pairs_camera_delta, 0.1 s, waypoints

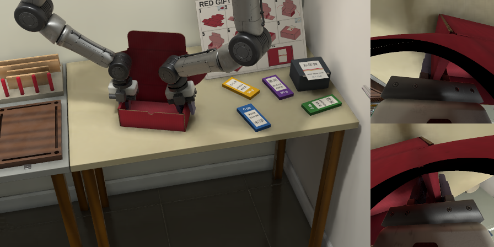R 7 -49 1891, 29 76 59, 94 -12 -31, 31. L -213 -61 1931, 4 77 64, 99 8 -15, 9. Base. Camera 1216, -3 -77 -64

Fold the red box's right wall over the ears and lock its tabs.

R: position x=+0 y=+0 z=+1 rotation rx=-0.2 ry=+0.4 rz=-0.5 grip=-16 | L: position x=-3 y=+2 z=+2 rotation rx=+0.0 ry=-0.3 rz=+0.2 grip=-9 | base forward=+0 left=+0 turn_left=+0.0
